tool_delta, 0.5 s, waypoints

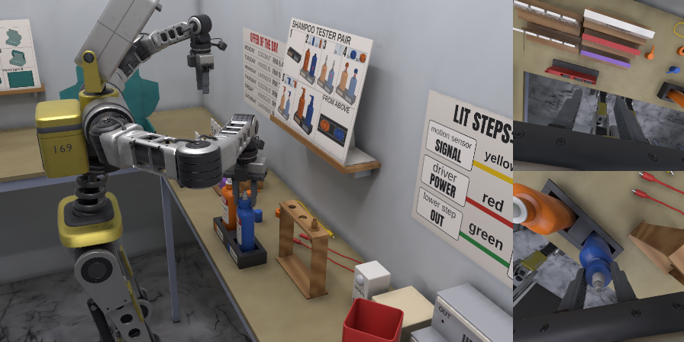R -31 619 1186, 0 100 0, 98 0 -22, 34. L -182 441 1667, 0 100 0, 41 0 -91, 48. Base. Camera 793, 0 41 91, 100 0 0

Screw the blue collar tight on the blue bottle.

R500500500500500637488 L500500500
